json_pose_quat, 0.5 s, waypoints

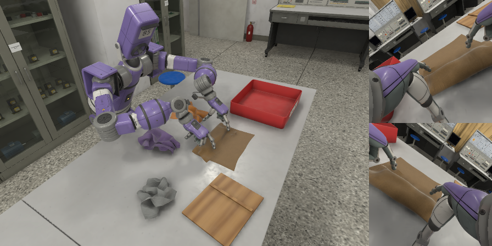R 611 -141 832, -2 4 -100, 100 1 -2, 90, tips 21 -30 115, 29 110 121, 5 41 64, -10 38 59. L 612 38 832, -1 -5 -100, -100 -1 1, 90, tips 21 30 114, 29 -110 121, 6 -41 64, -10 -38 58. Base. Camera 1009 -853 1543, -45 67 -59, 84 54 -4
{"right": {"position": [0.611, -0.141, 0.832], "rotation": [0.021, -0.703, -0.711, -0.009], "gripper": 0.090, "thumb": [0.021, -0.030, 0.115], "index": [0.029, 0.110, 0.121], "middle": [0.005, 0.041, 0.064], "ring": [-0.010, 0.038, 0.059]}, "left": {"position": [0.612, 0.038, 0.832], "rotation": [0.022, 0.711, -0.702, 0.012], "gripper": 0.090, "thumb": [0.021, 0.030, 0.114], "index": [0.029, -0.110, 0.121], "middle": [0.006, -0.041, 0.064], "ring": [-0.010, -0.038, 0.058]}, "base": [0.000, 0.000, 0.000]}

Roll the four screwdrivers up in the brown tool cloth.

{"right": {"position": [0.637, -0.163, 0.874], "rotation": [-0.001, -0.703, -0.711, 0.001], "index": [0.029, 0.109, 0.121]}, "left": {"position": [0.634, 0.054, 0.873], "rotation": [-0.001, 0.712, -0.703, 0.000], "thumb": [0.022, 0.030, 0.115], "index": [0.028, -0.110, 0.121], "middle": [0.005, -0.041, 0.064]}}
